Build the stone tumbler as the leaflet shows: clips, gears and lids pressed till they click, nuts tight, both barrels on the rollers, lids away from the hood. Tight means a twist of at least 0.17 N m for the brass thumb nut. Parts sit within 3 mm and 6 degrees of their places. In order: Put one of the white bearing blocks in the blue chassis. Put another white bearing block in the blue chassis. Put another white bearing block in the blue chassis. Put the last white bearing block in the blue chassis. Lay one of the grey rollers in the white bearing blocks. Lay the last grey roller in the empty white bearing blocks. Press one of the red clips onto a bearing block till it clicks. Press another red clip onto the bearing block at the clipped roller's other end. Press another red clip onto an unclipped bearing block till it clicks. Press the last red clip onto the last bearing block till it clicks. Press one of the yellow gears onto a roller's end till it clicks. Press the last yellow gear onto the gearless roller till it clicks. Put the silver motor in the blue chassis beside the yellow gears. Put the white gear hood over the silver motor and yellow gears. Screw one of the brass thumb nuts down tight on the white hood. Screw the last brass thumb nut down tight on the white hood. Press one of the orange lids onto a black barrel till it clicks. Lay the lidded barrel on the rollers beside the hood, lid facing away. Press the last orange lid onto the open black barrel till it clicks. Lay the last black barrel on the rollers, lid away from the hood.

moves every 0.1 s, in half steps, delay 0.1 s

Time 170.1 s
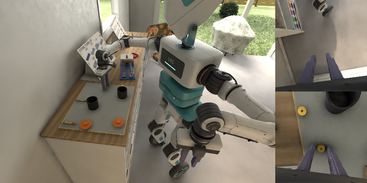C540 R443684476500600500463500407038e479620542 L548647318500600500599500483032e620602318

hold
hold
R500500500500500500462
hold
hold
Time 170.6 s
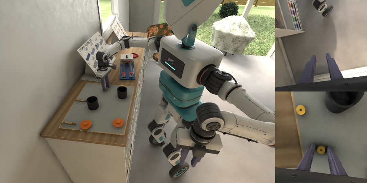C540 R443685476500600500463500407038e479620542 L548647318500600500599500483032e620602318

hold
hold
hold
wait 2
R501482506
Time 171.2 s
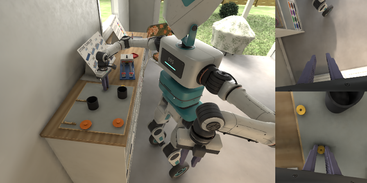C540 R443685476500600500463500407022e479620542 L548647318500600500599500483032e620602318

R503462515
R509448535
R513442555
R518446575
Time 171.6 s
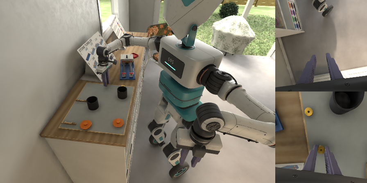C540 R444675484500600500463500407022e482616548 L548647318500600500599500483032e620602318

R521454584
R523464591
R522472596
R522478598
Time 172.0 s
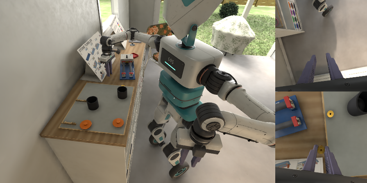C540 R449667504500600500463500407022e495608562 L548647318500600500599500483032e620602318

R524480600
R524482600
R524484600
R522488598
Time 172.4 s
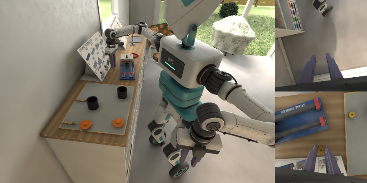C540 R454663525500600500463500407022e513600572 L548647318500600500599500483032e620602318

R524490600e574476522
R524490600e571480517
R523492601e564482512
R523494601
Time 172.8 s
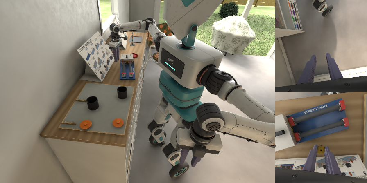C540 R459661548500600500463500407022e529595576 L548647318500600500599500483032e620602318

R523494601
R524494600
R524496600
R522502593
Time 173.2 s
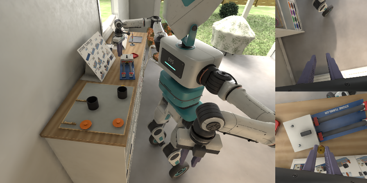C540 R464660570500600499463500407022e539591577 L548647318500600500599500483032e620602318

R520506582e520500500
R513512558e512508501
R507514533e507504501
R502510514
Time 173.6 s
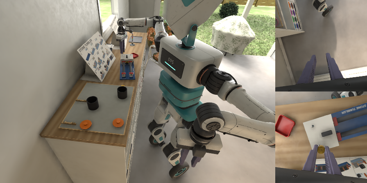C540 R467662583500600500463500407022e542592577 L548647318500600500599500483032e620602318

hold
R500500500
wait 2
R500504500
R500508500
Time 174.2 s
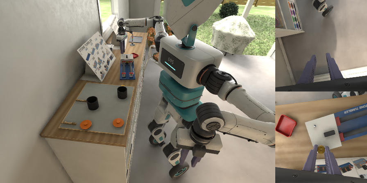C540 R467662583500600500463500407022e542592577 L548647318500600500599500483032e620602318

R500512500
R500516500
R500518500
R500518500
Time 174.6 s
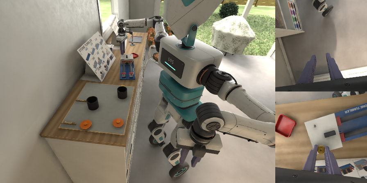C540 R467665583500600500463500407022e542592577 L548647318500600500599500483032e620602318

hold
hold
R502502501500546500500
R502502501500592500500
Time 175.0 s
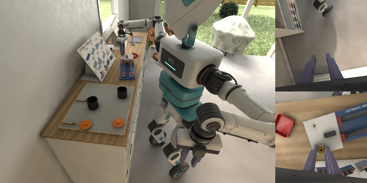C540 R467667583500600500459500409022e542592577 L548647318500600500599500483032e620602318

R502502501500610500500e503498500
R502502501500612500500
R502502501500612500500
R502502501500612500500
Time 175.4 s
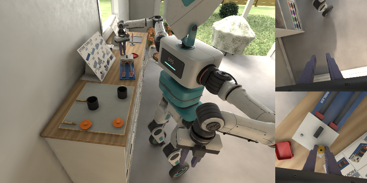C540 R467667583500600500406500467022e541590577 L548647318500600500599500483032e620602318

R502502501500610500500e501494498
R502502501500610500500
R502502501500610500500
R502502501500610500500e498492499
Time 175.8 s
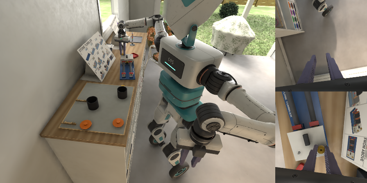C540 R467667583500600500412500548022e541588576 L548647318500600500599500483032e620603318

R502502501500612500500
R502502501500610500500
R502502501501610498500e497492498
R502502501500610500500
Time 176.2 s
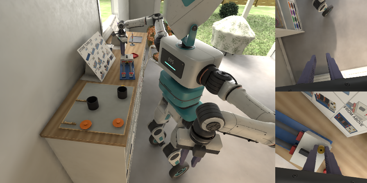C540 R467667583500600500477500597022e541586576 L548647318500600500599500483032e620603318

R502502501500610500500
R502502501501610498500
R502502501500610500500e497490498
R502502501500610500500
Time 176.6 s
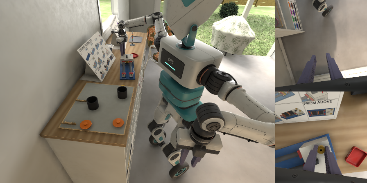C540 R467667583500600500557500582022e540583575 L548647318500600500599500483032e620603318

R502502501500610500500
R502502501500610500500e495488496
R502502501498610499500
R502502501498610499500
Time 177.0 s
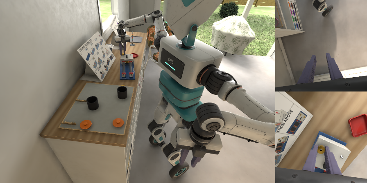C540 R467667583500600500599500513022e539580574 L548647318500600500599500483032e620602318

R502502501500610500500e494484495
R502502501501610498500
R502502501500610500500
R502502501500604500510e495486494
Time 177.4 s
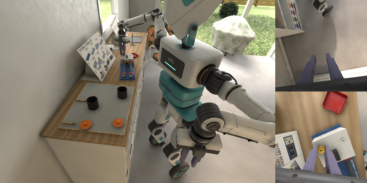C540 R467667583499600500576500435022e538576572 L548647318500600500599500483032e620602318

R502502501500564497509
R502502501498522499500
R500500500500504500500
hold
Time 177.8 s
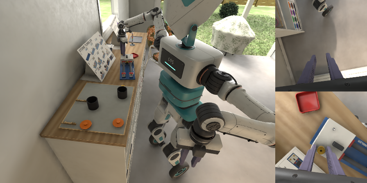C540 R468668584500600499545500411032e538575572 L548647318500600500599500483032e620602318

hold
hold
hold
hold
R498500499500454500500
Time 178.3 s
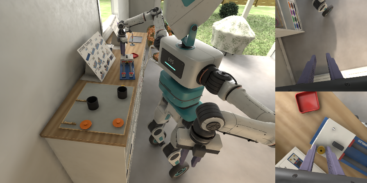C540 R468667583500600500545500411031e538575572 L548647318500600500599500483032e620602318

R498500499500406500500
R500502500500390500500
R502500501500392500500e508522509
R500500500500392500500
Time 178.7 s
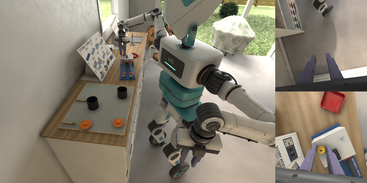C540 R467667583500600500597500476031e539579573 L548647318500600500599500483032e620602318

R500500500500390500500
R500500500500390500500
R500500500500390500500e504518505
R500500500500390500500
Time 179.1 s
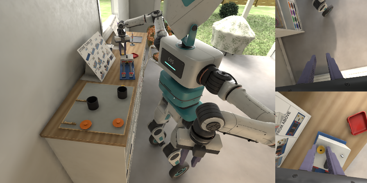C540 R467667583500600500588500547031e540582574 L548647318500600500599500483032e620602318

R500500500500390500500
R502500501500390500500e505512504
R500500500500390500500
R500500500500390500500
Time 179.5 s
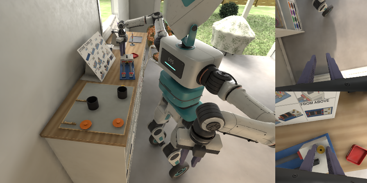C540 R467667583500600500524500597031e541585575 L548647318500600500599500483032e620602318

R500502500500390500500e502516504
R500500500500392500500
R500500500500392500500
R500500500500390500500
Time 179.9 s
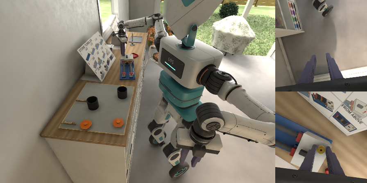C540 R467667583500600500444500583031e541587576 L548647318500600500599500483032e620602318

R500500500500390500500e500512503
R500500500500390500500
R500500500500390500500
R502500501501390498500e500512503
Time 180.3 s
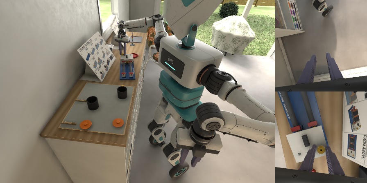C540 R467667583500600500401500514031e542589576 L548647318500600500599500483032e620602318

R500500500500390500500
R498500499500390500500
R500500500500392500500e499510502
R500500500500392500500
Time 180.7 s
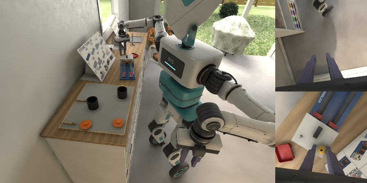C540 R467667583500600500423500437031e542591577 L548647318500600500599500483032e620602318

R500500500500398500469
R500500500501436498500
R500500500501476498500
hold
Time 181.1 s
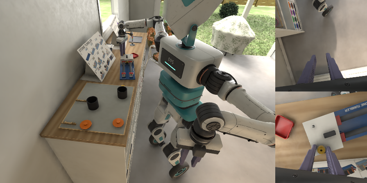C540 R467667583500600500463500407022e542592577 L548647318500600500599500483032e620602318

hold
hold
hold
R502500501500546500500e502506501
R502500501500594500500
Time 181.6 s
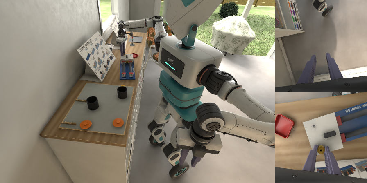C540 R467667583500600500450500413022e542592577 L548647318500600500599500483032e620602318

R502500501500610500500
R502500501500610500500
R502500501500610500500e498494499
R502500501500612500500
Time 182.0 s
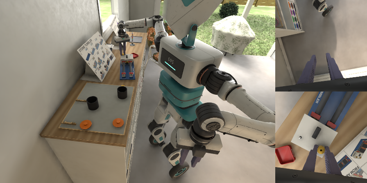C540 R467667583500600500402500478022e541590577 L548647318500600500599500483032e620602318

R502500501500612500500
R502500501500610500500e498492499
R502500501500610500500
R502500501500610500500
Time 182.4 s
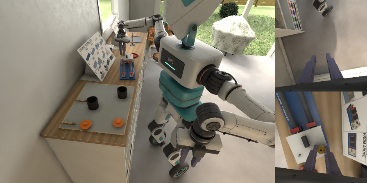C540 R467667583500600500418500558022e541588576 L548647318500600500599500483032e620602318

R502500501500610500500e501494498
R502500501500610500500
R502500501500610500500
R502500501501610498500
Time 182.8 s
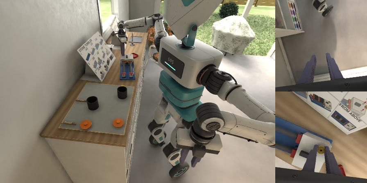C540 R467667583500600500488500599022e541586576 L548647318500600500599500483032e620602318

R502500501501610498500e497490498
R502500501500612500500
R502500501500612500500
R502500501500610500500e498488496
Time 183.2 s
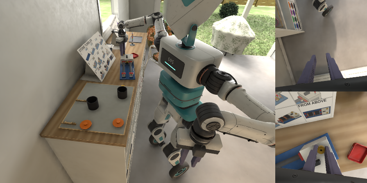C540 R467667583500600500566500575022e540583575 L548647318500600500599500483032e620602318

R502500501500610500500
R502500501500610500500
R502500501500610500500e495486496
R502500501500610500500
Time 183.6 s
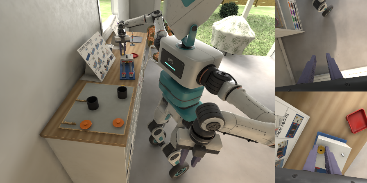C540 R467668583500600500600500501022e540580574 L548647318500600500599500483032e620602318

R502500501500610500500
R502500501500610500500e494486495
R502500501500610500500
R502500501500602500510
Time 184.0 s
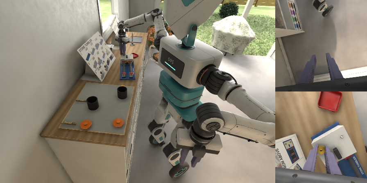C540 R467668583499600500568500427022e538577573 L548647318500600500599500483032e620602318

R502498501500564500509
R502498501500524500500
hold
R498500499
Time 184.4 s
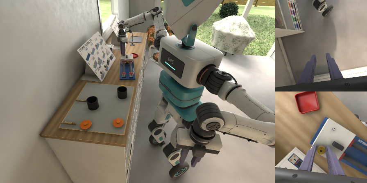C540 R468667584499600500544500410031e538575572 L548647318500600500599500483032e620602318

hold
hold
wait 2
R500500500500454500500e504514505
R500500500500406500500
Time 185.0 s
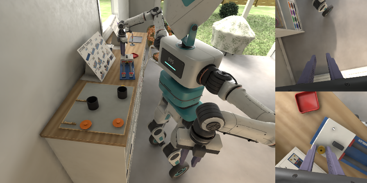C540 R468667584500600500548500412031e538576572 L548647318500600500599500483032e620602318

R500500500500390500500
R500502500501390498500
R500502500500390500500e504522508
R500500500500392500500
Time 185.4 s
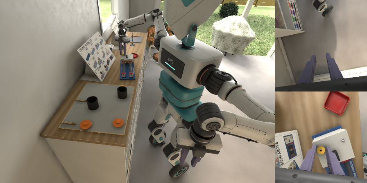C540 R467668583500600500597500476031e539580574 L548647318500600500599500483032e620602318

R500498500500392500500
R500500500500390500500e504516505
R500500500500390500500
R500500500500390500500
